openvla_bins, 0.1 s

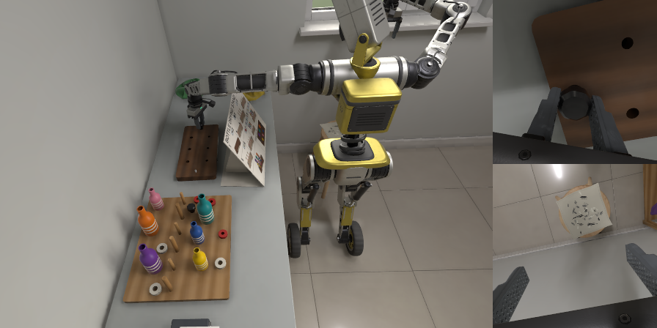R 653 -620 1424, 5 69 73, -100 4 3, 110. L -237 -205 1514, 6 69 72, -40 68 -61, 33. Base. Camera 1003, -5 -69 -73

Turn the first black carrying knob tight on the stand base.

128 128 128 128 128 128 255 128 128 128 130 133 132 106 128 128 128
